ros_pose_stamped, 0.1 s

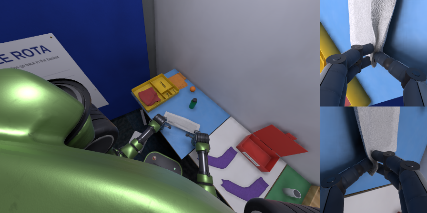R 441 -143 40, 68 0 -74, 74 0 68, 0, tips 0 -10 144, 12 5 147, -12 6 147. L 443 146 39, 68 0 -74, -74 0 -68, 1, tips 0 10 144, 12 -7 148, -12 -9 148. Base. Camera 92 28 933, 45 21 -87, 42 -91 0
right_pose: {position: {x: 0.4414, y: -0.1430, z: 0.0401}, orientation: {x: 0.659, y: 0.658, z: 0.257, w: 0.257}}
right_gripper: {position: 0.0000}
right_thumb: {thumb_x: 0.0000, thumb_y: -0.0098, thumb_z: 0.1441}
right_index: {index_x: 0.0115, index_y: 0.0052, index_z: 0.1470}
right_middle: {middle_x: -0.0115, middle_y: 0.0062, middle_z: 0.1472}
left_pose: {position: {x: 0.4429, y: 0.1462, z: 0.0390}, orientation: {x: -0.660, y: 0.658, z: -0.256, w: 0.257}}
left_gripper: {position: 0.0008}
left_thumb: {thumb_x: 0.0000, thumb_y: 0.0098, thumb_z: 0.1441}
left_index: {index_x: 0.0115, index_y: -0.0073, index_z: 0.1479}
left_middle: {middle_x: -0.0115, middle_y: -0.0088, middle_z: 0.1476}
base: {forward: 0.0000, left: 0.0000, turn_left: 0.000}

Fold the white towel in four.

right_pose: {position: {x: 0.4340, y: -0.1433, z: 0.0344}, orientation: {x: 0.661, y: 0.660, z: 0.252, w: 0.253}}
right_thumb: {thumb_x: 0.0000, thumb_y: 0.0113, thumb_z: 0.1333}
right_index: {index_x: 0.0115, index_y: -0.0140, index_z: 0.1370}
right_middle: {middle_x: -0.0115, middle_y: -0.0128, middle_z: 0.1373}
left_pose: {position: {x: 0.4346, y: 0.1466, z: 0.0334}, orientation: {x: -0.660, y: 0.658, z: -0.255, w: 0.256}}
left_gripper: {position: 0.0000}
left_thumb: {thumb_x: 0.0000, thumb_y: -0.0119, thumb_z: 0.1326}
left_index: {index_x: 0.0115, index_y: 0.0137, index_z: 0.1373}
left_middle: {middle_x: -0.0115, middle_y: 0.0102, middle_z: 0.1380}
base: {forward: -0.0001, left: -0.0001, turn_left: 0.000}
